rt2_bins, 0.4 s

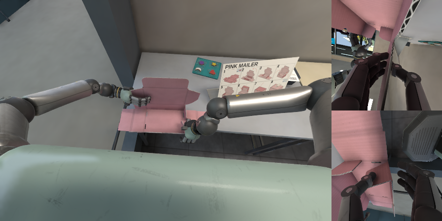R 344 -86 60, 19 21 -96, -98 0 -19, 50, tips 0 -34 145, 23 33 147, 0 33 147, -23 33 146. L 500 133 131, -5 -98 -18, 99 -3 -14, 0, tips 0 9 144, 23 -3 144, 0 -6 147, -23 -8 147. Base. Head 4 62. Camera 116 5 726, 47 3 -88, 7 -100 0

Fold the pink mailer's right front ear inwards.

0 107 151 121 124 130 127 152 128 128 128 128 128 128 128 128 128 128 128 128 128 128 128 128 128 128 255 128 128 128 128 128 128 128 128 128 128 128 128 128 128 128 128 128
